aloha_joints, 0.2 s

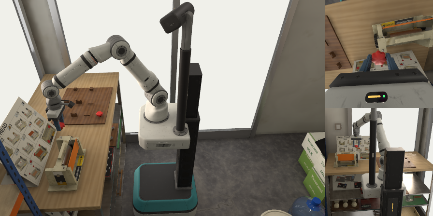R joints -26 25 92 0 61 -150, 562 242 215, 3 1 -100, 7 100 2, 42. Torso joints 556. Base. Camera 84 1231 1099, -4 -78 -62, -100 4 1
[-0.449, 0.436, 1.607, -0.001, 1.066, -2.624, 0.38, 0.556, 0.000, 0.000, 0.000]

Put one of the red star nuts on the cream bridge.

[-0.470, 0.478, 1.584, 0.008, 1.083, -2.686, 0.29, 0.556, 0.000, 0.000, -0.001]
